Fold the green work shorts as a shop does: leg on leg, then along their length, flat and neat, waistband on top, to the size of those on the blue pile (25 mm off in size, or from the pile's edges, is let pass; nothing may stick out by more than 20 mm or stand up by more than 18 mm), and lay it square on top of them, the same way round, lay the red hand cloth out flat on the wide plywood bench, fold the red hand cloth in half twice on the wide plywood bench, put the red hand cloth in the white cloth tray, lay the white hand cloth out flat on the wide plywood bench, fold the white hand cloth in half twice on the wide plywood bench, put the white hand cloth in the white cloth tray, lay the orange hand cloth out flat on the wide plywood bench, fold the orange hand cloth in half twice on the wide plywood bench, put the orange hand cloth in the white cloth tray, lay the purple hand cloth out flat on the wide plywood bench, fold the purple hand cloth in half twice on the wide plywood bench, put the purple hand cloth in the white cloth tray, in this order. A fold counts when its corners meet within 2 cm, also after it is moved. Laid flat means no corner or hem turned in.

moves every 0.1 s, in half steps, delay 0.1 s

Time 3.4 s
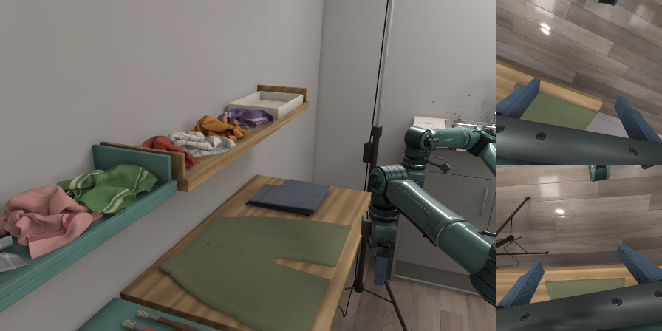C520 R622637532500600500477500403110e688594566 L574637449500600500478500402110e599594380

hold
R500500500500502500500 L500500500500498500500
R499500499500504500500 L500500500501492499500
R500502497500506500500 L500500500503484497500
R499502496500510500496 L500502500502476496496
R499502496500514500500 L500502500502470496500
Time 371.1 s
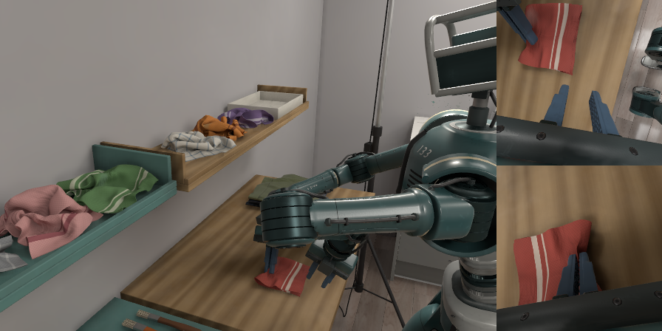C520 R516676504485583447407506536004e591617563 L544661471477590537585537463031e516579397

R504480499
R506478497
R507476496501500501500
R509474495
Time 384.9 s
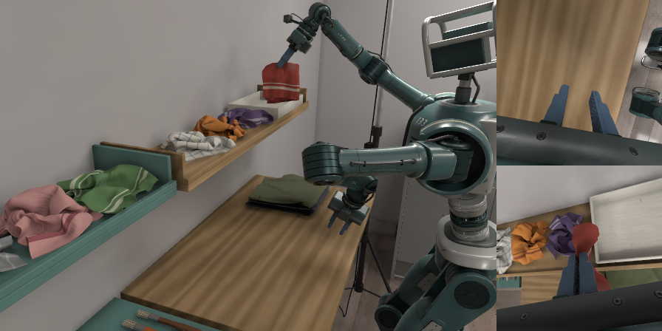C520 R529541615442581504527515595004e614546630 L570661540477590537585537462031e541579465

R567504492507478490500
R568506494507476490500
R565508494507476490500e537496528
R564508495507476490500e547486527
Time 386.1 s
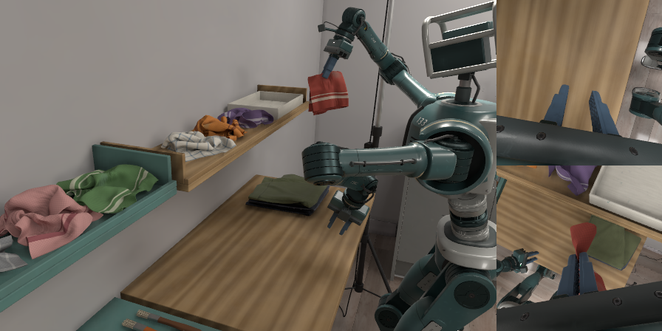C520 R567552613459591490476499597004e638548648 L570661540477590537585537462031e541579465

R537560504500476494500
R535564505502476496500
R535570505502478496500
R537572504502478496500
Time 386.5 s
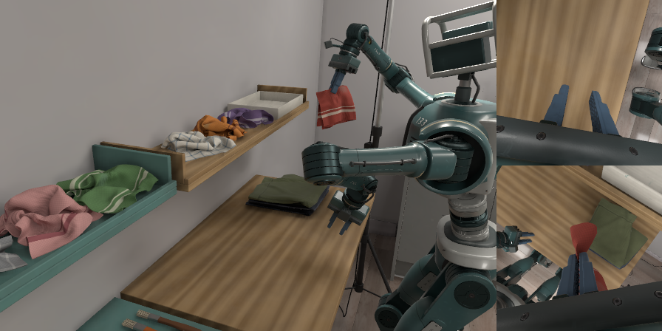C520 R575565614464592485459499591004e646557654 L570661540477590537585537462031e541579465

R537572504503476494500
R535570503503476494500
R534568501502478496500
R535564500500478497500e545524507
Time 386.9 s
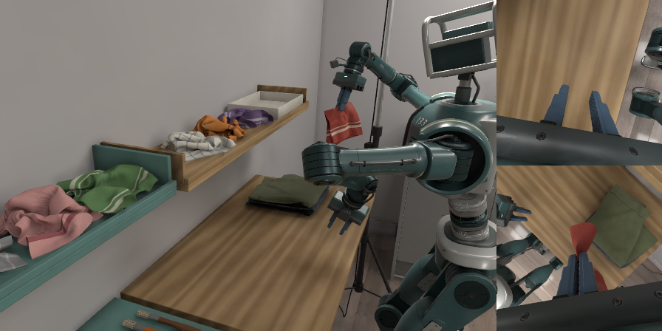C520 R583582614470594481443499582004e655566658 L570661540477590537585537462031e541579465

R535560500500480497500
R535560497500482497500
R535560497499484496500
R537560498499484496500
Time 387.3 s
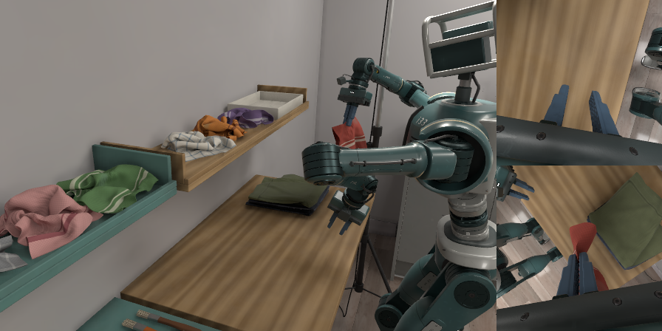C520 R591595614476594476432501573004e665572659 L570661540477590537585537462031e541579465

R537560498500482497500
R535558497500482497500
R535558497499484496500
R535560497499484496500
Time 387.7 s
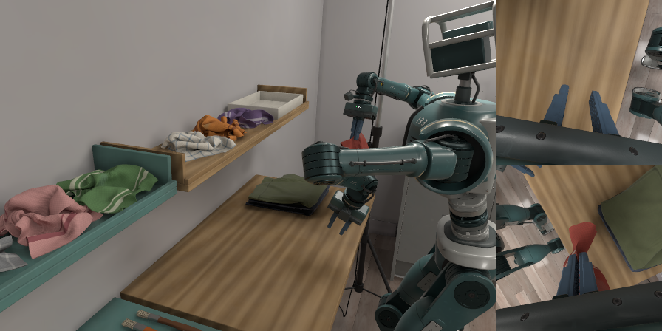C520 R599609613481594473423503564004e674577659 L570661540477590537585537462031e541579465

R534560495499484499500
R536560494500484497500
R536560494500482497500
R536560494500482497500
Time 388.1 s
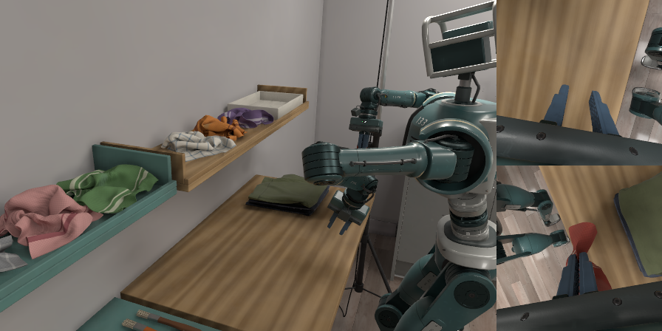C520 R607622612487595470416505554004e682579657 L570661540477590537585537462031e541579465

R536560494500484497500
R536560494500484497500
R534558493500484497500
R531552493499484499500
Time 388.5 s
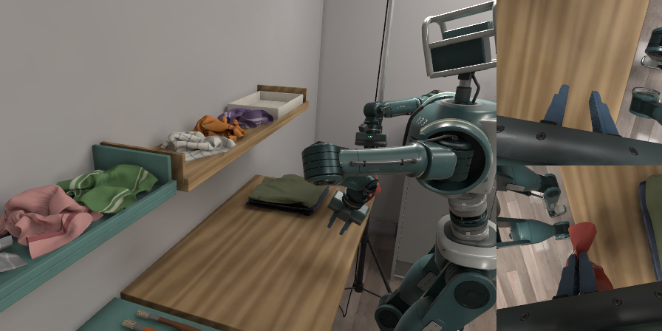C520 R615636610493595469410507542004e688580655 L570661540477590537585537462031e541579465

R523540495499488499500
R514524498500494497500
R506512497
R501504499500498500500
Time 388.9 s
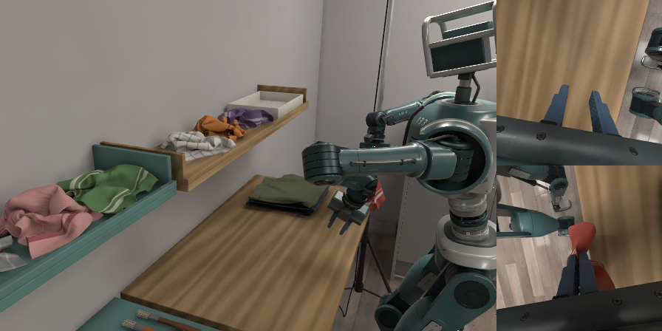C520 R620643609496595468407509536004e690580655 L570661540477590537585537462031e541579465

R500500500
hold
hold
hold
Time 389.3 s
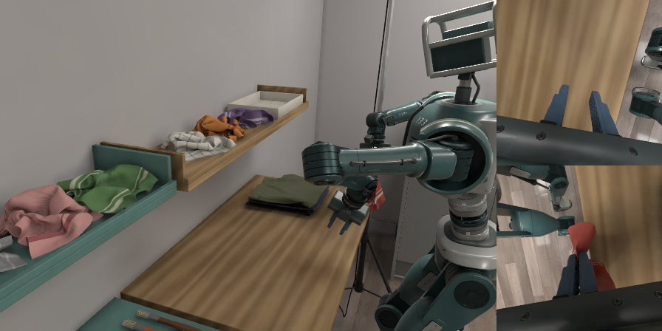C520 R620643609496595468407508535004e690580655 L570661540477590537585537462031e541579465

hold
hold
R506502497499500499500
R513504493
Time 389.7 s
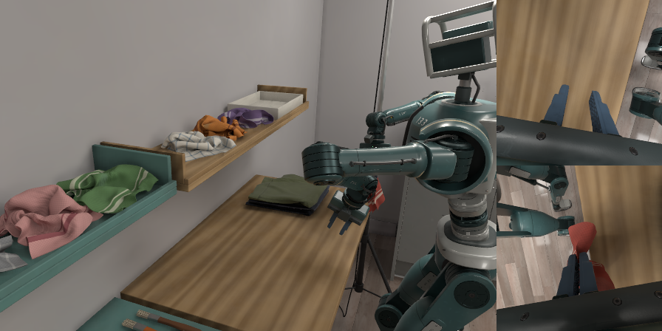C520 R620643609496595468407509535004e690580655 L570661540477590537585537462031e541579465

R524510488496500498500
R533514486493500496500
R534518484492500494500
R530522485493500496500
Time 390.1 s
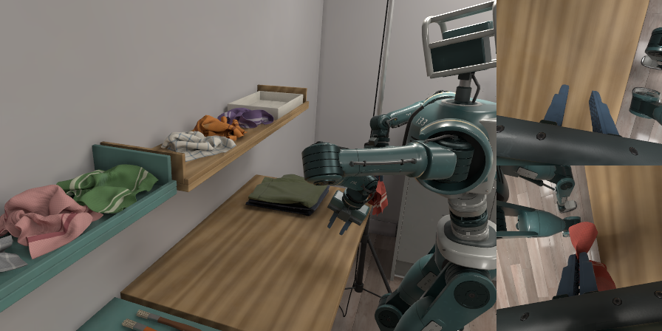C520 R625646607499593464407512535004e694580653 L570661540477590537585537462031e541579465

R526524490493500496500
R520526492490502495500
R513530496490502498500
R506534497492502500500
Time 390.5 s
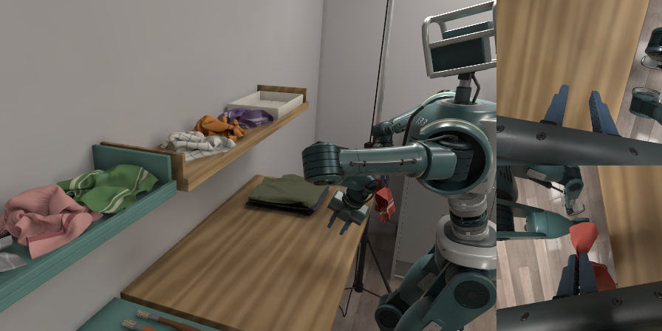C520 R630651604501591458408517535004e697579652 L570661540477590537585537462031e541579465

R504538499492502500500
R504542499492500500500
R503538500492500500500
R500532500490502501500
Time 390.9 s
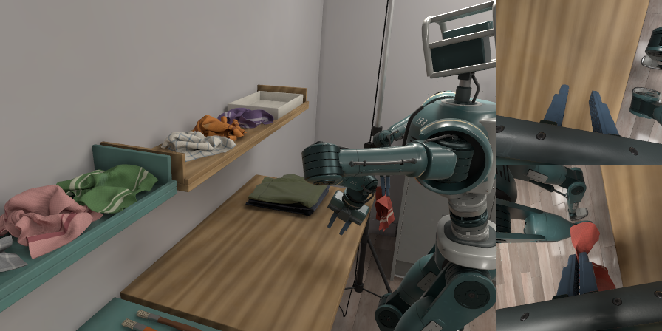C520 R631660604501588452408520535004e695580653 L570661540477590537585537462031e541579465

R494524503492502500500
R486516505493502498500
R474512510496502498500
R466510516496502498500
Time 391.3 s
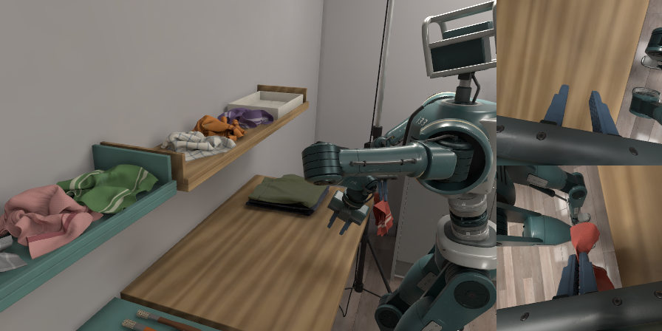C520 R629665605500585447409522535004e692582654 L570661540477590537585537462031e541579465

R461508517496502498500
R458508517497502500500
R461510517496502501500
R466512516497502503500
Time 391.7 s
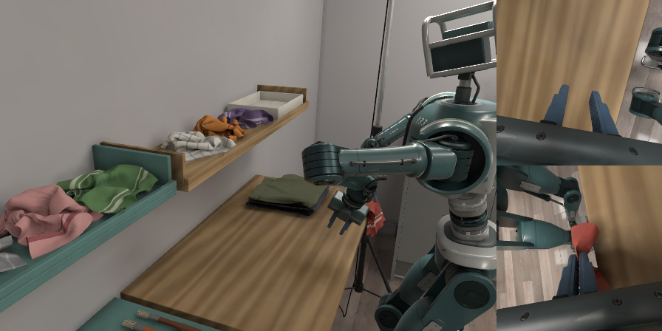C520 R621667609500583444410524536004e685586656 L570661540477590537585537462031e541579465

R467514514498502504500
R468514513498502504500e474508505
R467514514500504503500e472506505
R467514514500504503500
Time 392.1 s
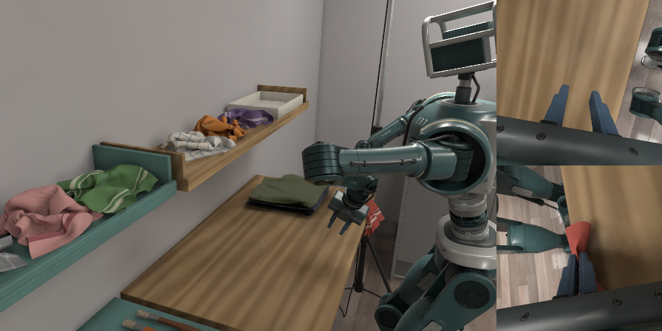C520 R613670612497582443410522537004e680588657 L570661540477590537585537462031e541579465

R467516514501502507500
R466514516502500511500
R467514514505500511500
R470514512504500510500
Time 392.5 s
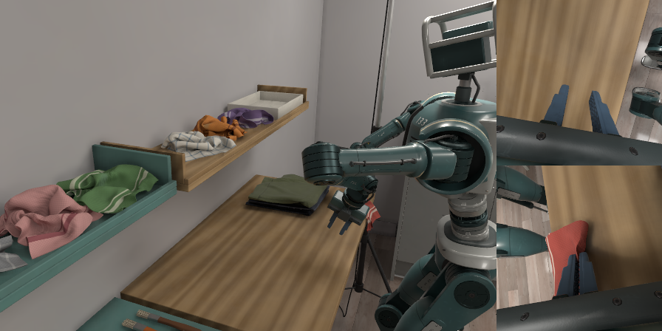C520 R606673615491582444409516538004e675590658 L570661540477590537585537462031e541579465

R477510508504500507500
R486506508503500506500
R493502504
hold
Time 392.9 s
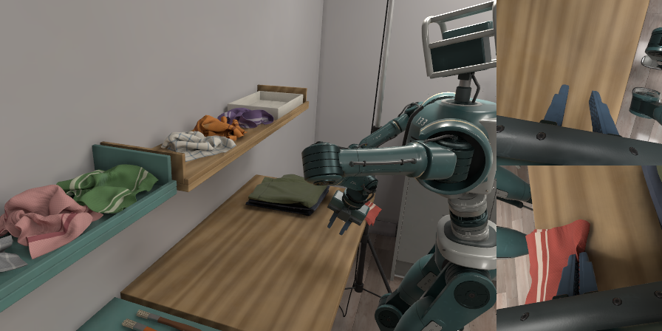C520 R601675617487583446408511539004e672592658 L570661540477590537585537462031e541579465

hold
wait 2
R500502500
R499504501
R499506501
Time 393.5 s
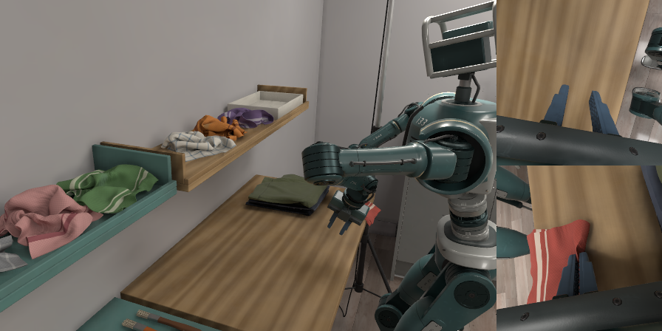C520 R601676617487583446408510539004e672592658 L570661540477590537585537462031e541579465

R500508500500500500510
R500506500500500500503
hold
hold
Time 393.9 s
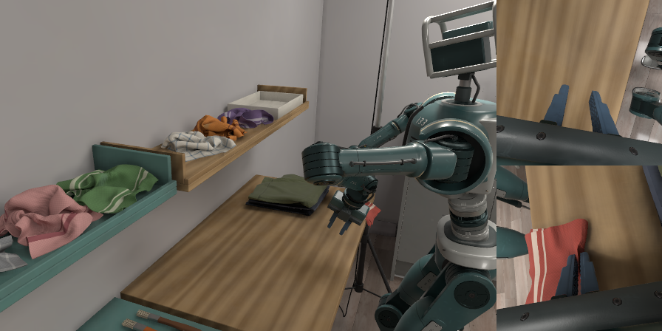C520 R601677617487583446408510539005e672593658 L570661540477590537585537462031e541579465

R500498500500500500508
hold
hold
hold
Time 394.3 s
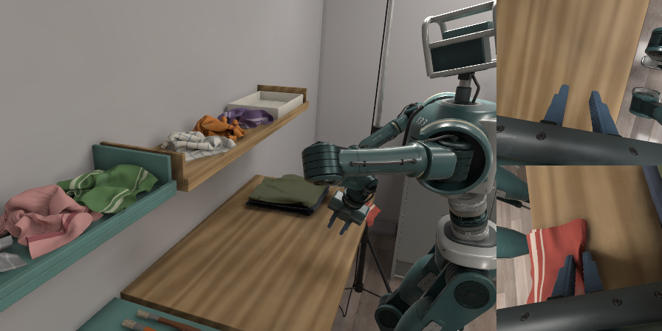C520 R601677617487583446408510539013e672593658 L570661540477590537585537462031e541579465

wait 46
R500498500500500500503
R500496500
R500492500500500500504
R500484503
R500476506
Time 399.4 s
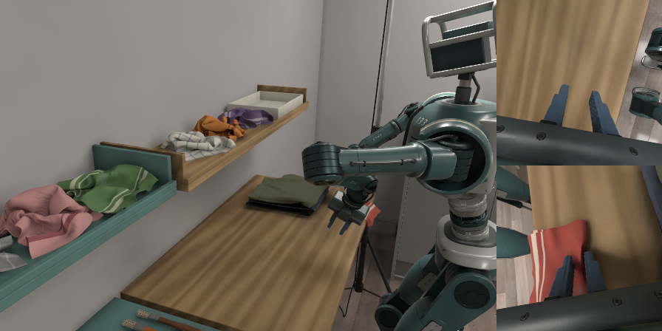C520 R601675617487583446408511539017e672592658 L570661540477590537585537462031e541579465

R503468506
R503466506500500500503
R501472504
R500482503
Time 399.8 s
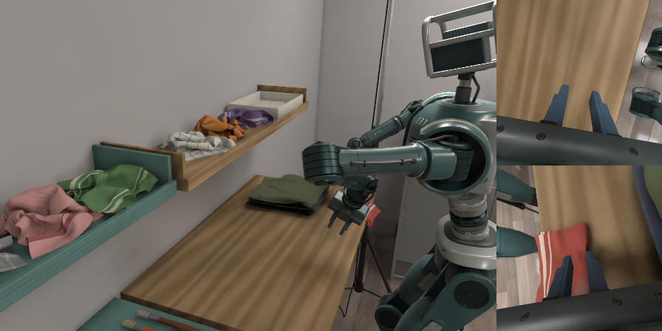C520 R601669619486583446408510539020e675590658 L570661540477590537585537462031e541579465

R500492503
hold
hold
R501498499499504499500
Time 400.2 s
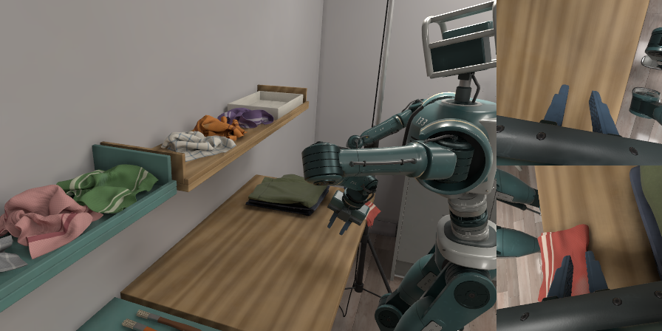C520 R601667619486583446408510539020e676589658 L570661540477590537585537462031e541579465

R503496497497510497500
R507492499494518497500
R510488499490526495503
R509486497487530495500
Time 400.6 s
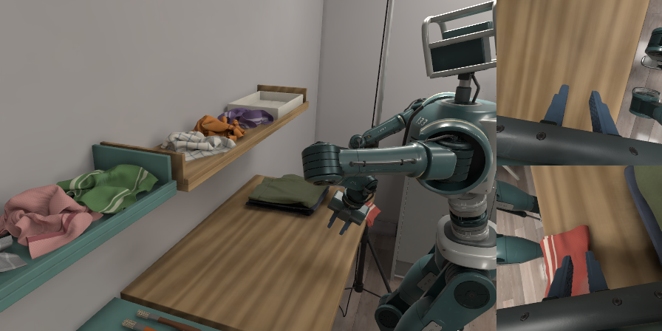C520 R603665619483582445413514548020e678588658 L570661540477590537585537462031e541579465

R509486497487532495500
R510488496487532495500
R511488498489532494503
R513490496489532494500
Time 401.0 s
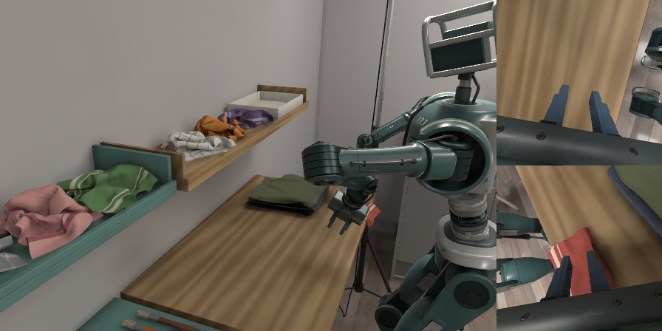C520 R605663618472577443428522566026e685585656 L570661540477590537585537462031e541579465

R511490495487532495500
R513492496487532495500
R513492496490532495503
R511492495490532495500
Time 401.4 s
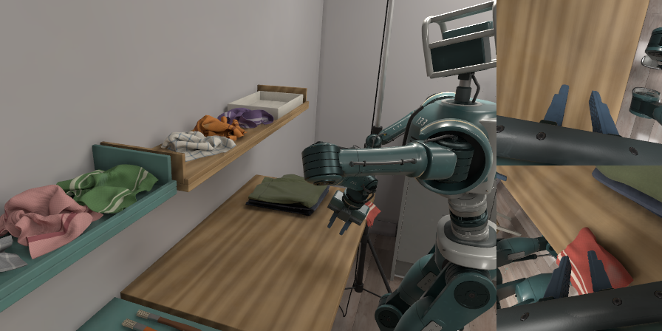C520 R607660617461573445447531579029e692582654 L570661540477590537585537462031e541579465

R513494493487532495500
R514496495487532495500
R516498496487532495503
R514498495486530497500
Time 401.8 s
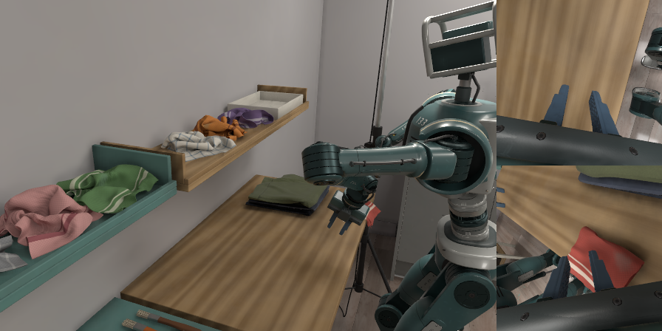C520 R610659616450570450469540586032e698578651 L570661540477590537585537462031e541579465

R513498493486530500500e529492487
R516498491484530501500
R517498492483530502503
R519500491483530502500
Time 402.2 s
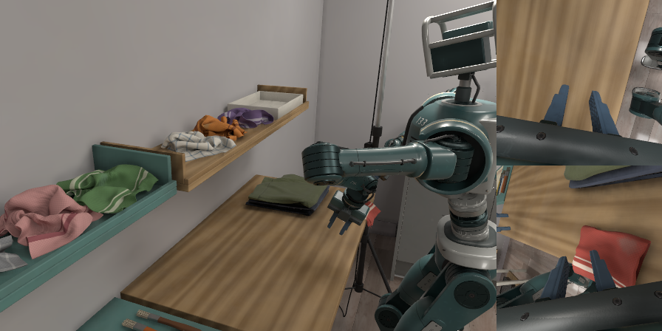C520 R614659614439565455490551586035e704576648 L570661540477590537585537462031e541579465

R519500491484530504500
R522502491484528504500
R522502491483528502500
R520502489483530502500
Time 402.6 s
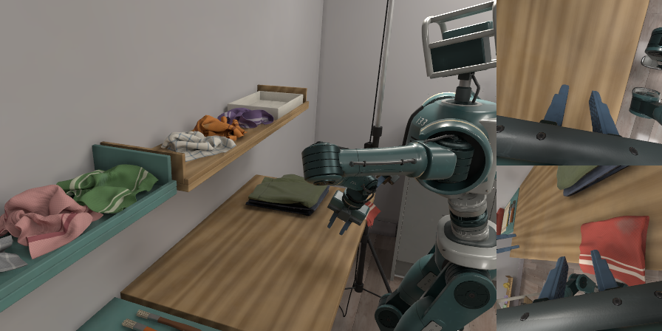C520 R618659612428558462508561579035e712577643 L570661540477590537585537462031e541579465

R519502488483528502503
R512500492489516502500e525514474
Re501498499
R500502500e491492511
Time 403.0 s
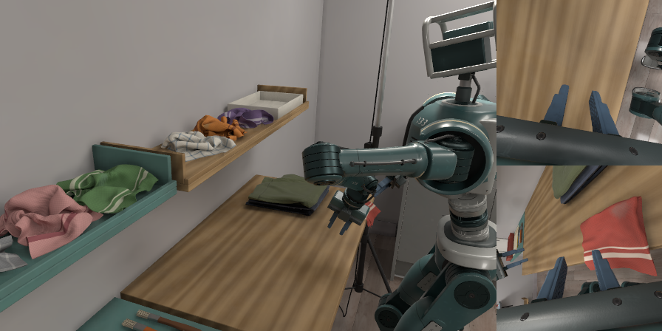C520 R621659610421553469519569570038e721581635 L570661540477590537585537462031e541579465

Re488492514
Re490492512
Re490490510 Le499500501
Re490490510 Le499500501
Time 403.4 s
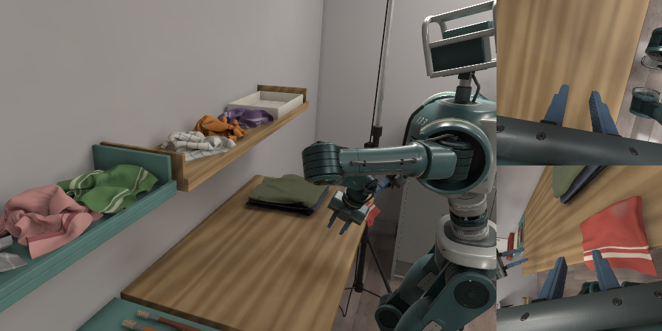C520 R621659610421553469518569570038e719579637 L570660540477590537585537463031e541579465

Re488490508
Re487492509
R500500497e490490510
Re488488511
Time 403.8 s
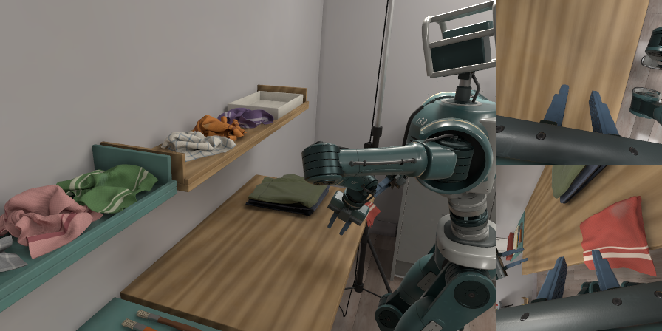C520 R621659610421553469518569570038e716577639 L570661540477590537585537462031e541579465

hold
Re487492509
Re483488514
Re481486515
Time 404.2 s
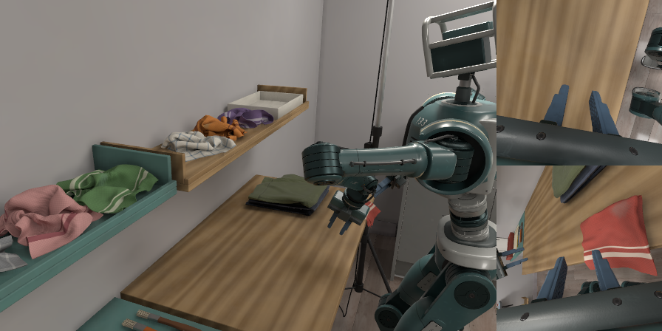C520 R621659610421553469518569570038e714575641 L570661540477590537585537462031e541579465

Re484488512
R500500500e481490512
Re483490511
Re481488512
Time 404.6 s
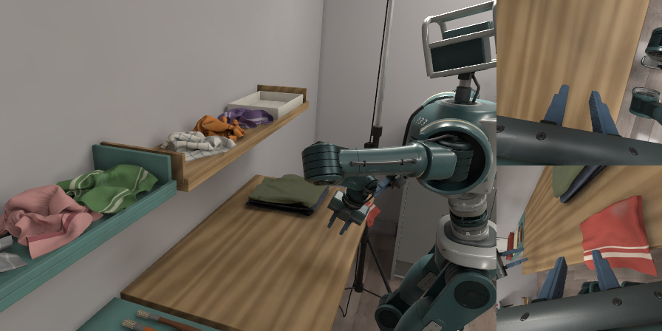C520 R621659610421553469519569570038e710573644 L570661540477590537585537463031e541579465

Re481488512
R504500496496508501500
R512502492489520502500e499504501
R517502489483526502503e499506501
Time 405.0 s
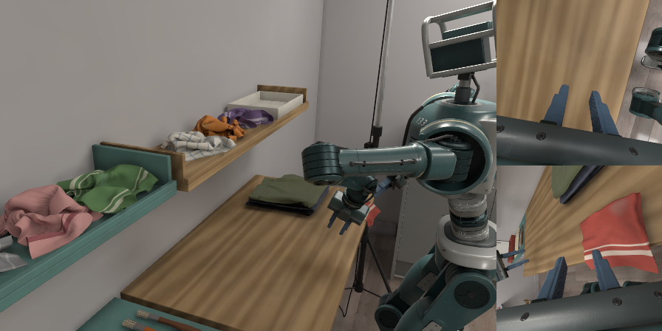C520 R622659609420552471521571568038e706571646 L570661540477590537585537462031e541579465

R522504488483528502500
R519504488483530502500
R517506489483530502500
R517506489483530505500e470524520
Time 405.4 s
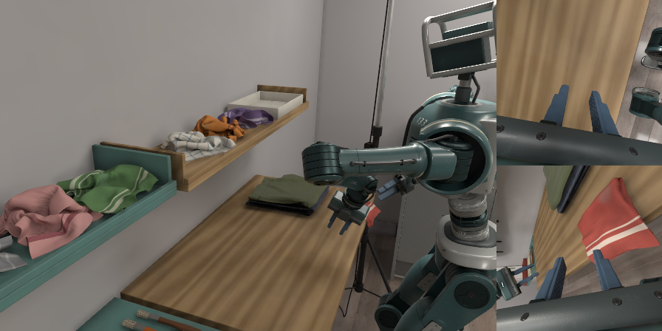C520 R626660607414547483533579551041e706573647 L570661540477590537585537462031e541579465

R516506491483528508500e461534523
R516510491483528511504
R517512489483528514500
R517514489484526515500
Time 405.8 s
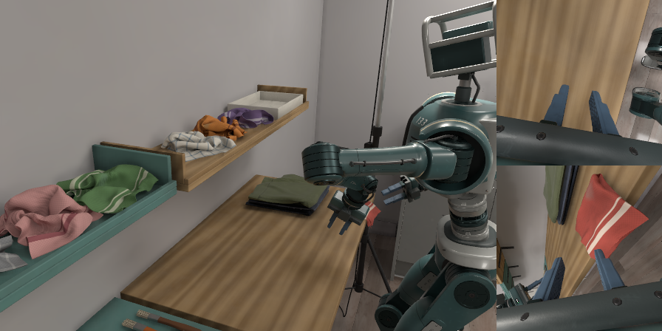C520 R630662605408540497537587532045e698581652 L570661540477590537585537463031e541579465

R516518488484526515500e462578506
R513520488484526515504e476582492
R512524489483528514500e482582484
R509528492484528515500e481582480
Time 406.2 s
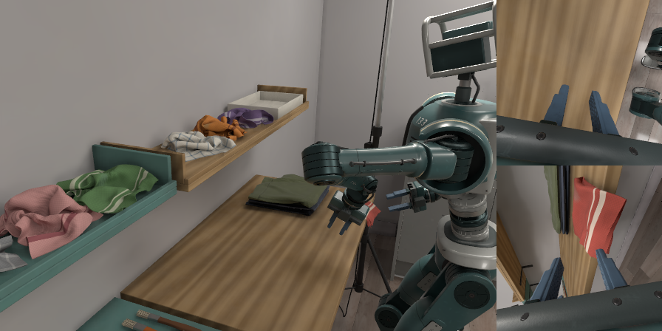C520 R633666602405530511531594514049e690598653 L570661540477590537585537462031e541579465

R503530494487528515500
R495536494488526517503
R487546495491524517500
R487544498495522515500e490566460
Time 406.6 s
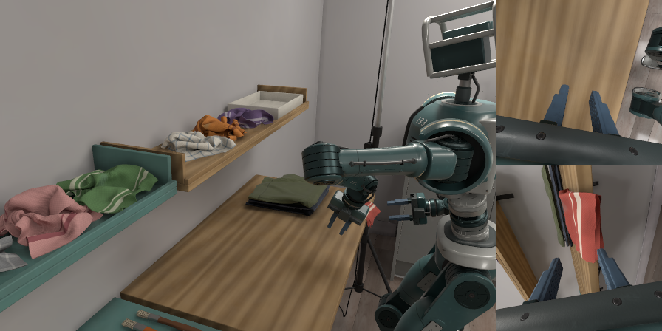C520 R633674601406520528521598498052e685616647 L570661540477590537585537462031e541579465

R490534498497516511500e501546466
R494520500498508504500e503524480
hold
R499500501500500500500
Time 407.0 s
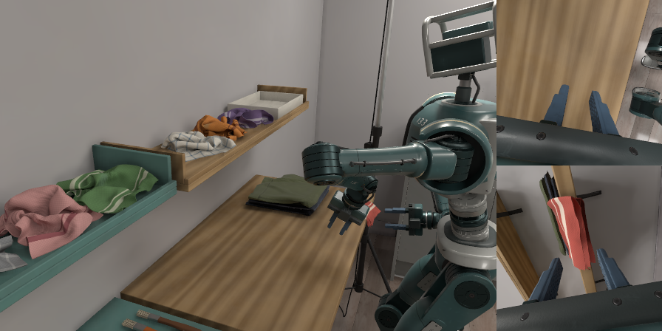C520 R631680601408514537513599495052e684627640 L570661540477590537585537462031e541579465

R500500500
hold
R500500500500500500503
R497502500501500501500
R496502501501502504507
R491504503501504507500
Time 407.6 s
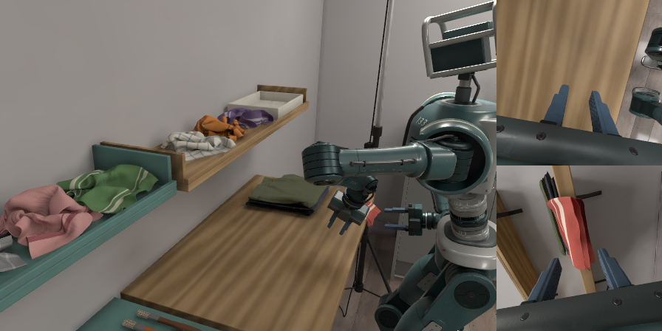C520 R631680601408514537513599495055e684627640 L570661540477590537585537462031e541579465

R489504505503504509507
R484502507504502507500
R481500509504502507500e500506494
R478500512
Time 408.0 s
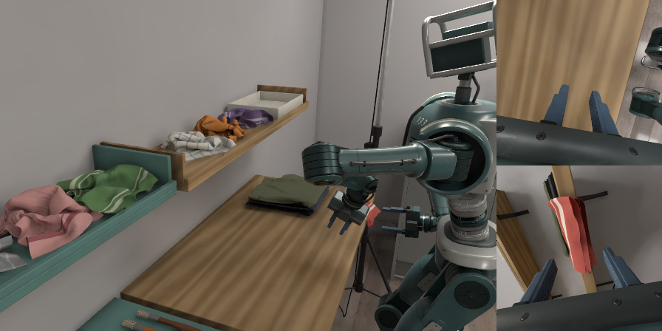C520 R629681602408508539507600497068e683629638 L570661540477590537585537462031e541579465

R477502511
R471500513500500500500
R467500514
R463500516
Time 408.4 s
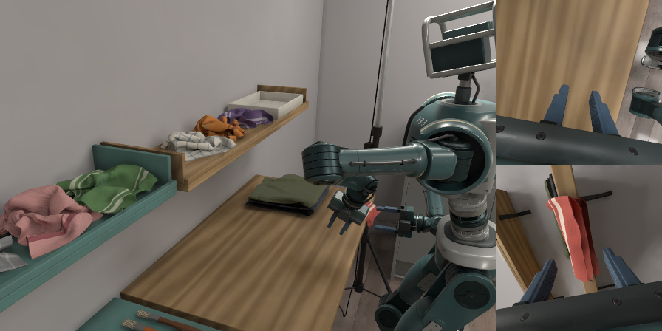C520 R623681604408505540505600498068e682629638 L570661540477590537585537462031e541579465

R468500513
R478500509
R487500507
hold
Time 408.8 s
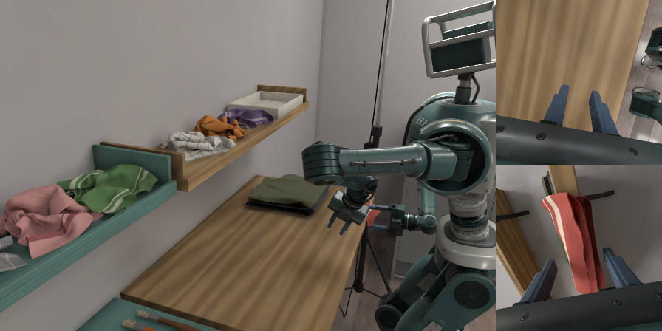C520 R616681607408505540505600498068e680629640 L570661540477590537585537462031e541579465

hold
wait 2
R500498500500502500497
hold
R501496499500500500493
